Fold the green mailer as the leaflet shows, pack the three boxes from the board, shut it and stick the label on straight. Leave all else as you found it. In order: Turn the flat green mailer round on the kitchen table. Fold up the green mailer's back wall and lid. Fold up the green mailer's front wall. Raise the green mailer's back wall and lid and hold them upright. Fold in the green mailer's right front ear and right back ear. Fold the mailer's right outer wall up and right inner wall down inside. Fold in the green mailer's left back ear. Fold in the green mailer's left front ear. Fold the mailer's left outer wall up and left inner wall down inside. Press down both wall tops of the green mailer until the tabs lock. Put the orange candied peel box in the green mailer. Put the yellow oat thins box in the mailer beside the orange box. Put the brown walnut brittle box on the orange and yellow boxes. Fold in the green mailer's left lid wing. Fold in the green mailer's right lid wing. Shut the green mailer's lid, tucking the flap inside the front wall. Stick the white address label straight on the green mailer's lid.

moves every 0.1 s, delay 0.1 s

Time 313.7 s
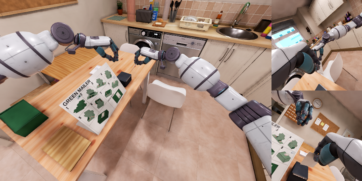C548 R509596407449580531432440542000t522550652i530565653m506567653e626588295 L470576385540590518418544463000t521448653i530433655m506437654e353560286 E504548

R530481465496506495500
R528484463496507495500i499490496m501495498
R520490458497509496500
R512499453497511496500
R506505449496512497500
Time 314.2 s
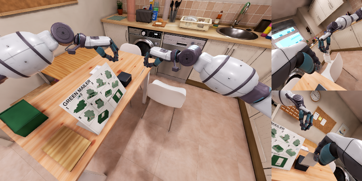C548 R523590386461586534435448556000t522550652i529565653m506566653e646578280 L470576385540590518418544463000t521448653i530433655m506437654e353560286 E504548

R503507449497513498500
R502508449497513498500
R502507452497513498500
R501504471498509498500
R500502491
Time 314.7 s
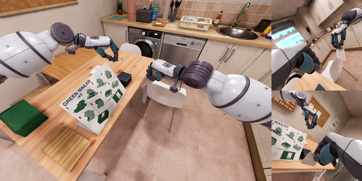C548 R525593362471588538448452571000t522550652i529565653m506566653e651585267 L470576385540590518418544463000t521448653i530433655m506437654e353560286 E504548

hold
Rt500507498i500494498m500497499
hold
hold
R500499499
